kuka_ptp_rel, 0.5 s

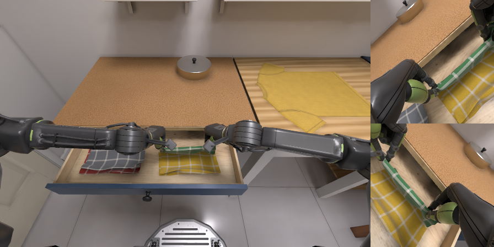R joints 63 48 -85 124 -142 63 -119, 420 -92 786, -3 8 -100, 92 40 0, 0, tips 14 41 126, 17 56 127, 7 45 62, -10 43 56, -22 42 51. L joints 79 44 -105 126 32 -66 88, 415 90 786, -1 -9 -100, -98 20 -1, 0, tips 14 -39 125, 17 -54 126, 7 -45 63, -10 -43 56, -22 -42 51. Torso joints 343. Base. Head 0 50. Camera 99 0 1307, 64 0 -77, 0 -100 0

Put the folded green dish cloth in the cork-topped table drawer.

R: PTP_REL {A1 -0.72, A2 0.21, A3 -0.25, A4 0.96, A5 -1.19, A6 0.34, A7 0.82}
L: PTP_REL {A1 -0.60, A2 0.00, A3 -0.39, A4 0.69, A5 -1.13, A6 -0.48, A7 0.82}
L: GRIP(0.4)
